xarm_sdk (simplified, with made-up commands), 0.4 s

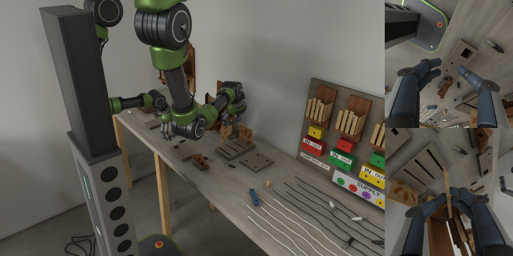R 550 8 998, -7 44 -90, -88 40 26, 0, tips 0 -10 144, 12 7 146, -12 7 146. L 324 200 915, -4 -21 -98, 92 38 -12, 29, tips 0 24 146, 12 -22 146, -12 -22 146. Base. Camera -337 -934 1711, 50 71 -50, 81 -59 -3
right.set_servo_cartesian([549.8, 8.2, 998.3, 163.8, 20.9, -120.6])
right.set_gripper_position(0)
right.move_thumb(0.0, -10.0, 144.1)
right.move_index(11.5, 7.1, 146.4)
right.move_middle(-11.5, 7.1, 146.2)
left.set_servo_cartesian([324.2, 200.3, 914.6, -172.9, 9.9, 113.6])
left.set_gripper_position(195)
left.move_thumb(0.0, 23.9, 145.8)
left.move_index(11.5, -22.1, 146.4)
left.move_middle(-11.5, -22.1, 146.4)
base.move(0.0, 0.0, 0.0)

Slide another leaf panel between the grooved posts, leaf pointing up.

right.set_servo_cartesian([547.9, 2.1, 1048.9, 140.5, 28.8, -160.0])
right.move_thumb(0.0, 7.9, 134.6)
right.move_index(11.5, -9.7, 138.6)
right.move_middle(-11.5, -8.0, 139.0)
left.set_servo_cartesian([324.1, 200.3, 914.6, -172.9, 9.9, 113.6])
left.set_gripper_position(196)
left.move_thumb(0.0, 22.9, 145.5)
left.move_index(11.5, -22.5, 146.5)
left.move_middle(-11.5, -22.5, 146.5)
base.move(0.0, 0.1, 0.0)
